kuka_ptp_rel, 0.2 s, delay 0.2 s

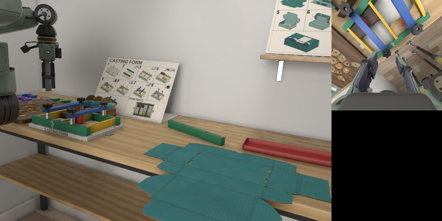R joints -91 112 51 125 -131 -106 -7, 497 91 1023, 0 1 -100, -66 -75 -1, 48. Torso joints 577. Base. Camera -202 -747 1173, 87 44 -22, 46 -89 6

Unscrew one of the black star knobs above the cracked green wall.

PTP_REL {A1 6.03, A2 2.45, A3 0.99, A4 1.09, A5 -1.01, A6 3.27, A7 -1.55}
